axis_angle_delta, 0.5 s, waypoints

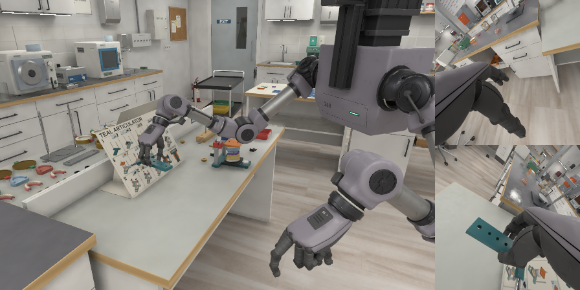R 662 -299 184, 1 0 -100, 84 54 0, 33, tips 14 23 124, 23 71 125, 5 71 125, -12 42 56, -28 39 51. L 470 360 214, 0 0 -100, -98 17 0, 96, tips 15 10 124, 26 -103 125, 5 -104 125, -11 -40 66, -27 -37 59. Base. Camera 789 727 650, -33 -87 -37, -94 35 0

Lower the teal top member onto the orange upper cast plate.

right position: 0.0 0.0 2.6; rotation: 0.40 0.89 0.21 0.3; gripper: 1.8; thumb: 0.2 1.9 -0.5; index: -0.1 -1.0 -0.3; middle: 0.0 -0.9 -0.3; ring: 0.0 0.0 0.0; little: 0.0 0.0 0.0
left position: 0.0 0.0 0.0; rotation: 0.10 -0.11 -0.99 0.9; thumb: 0.0 0.0 0.0; index: 0.0 0.0 0.0; middle: 0.0 0.0 0.0; ring: 0.0 0.0 0.0; little: 0.0 0.0 0.0
base: 0.0 0.0 0.0
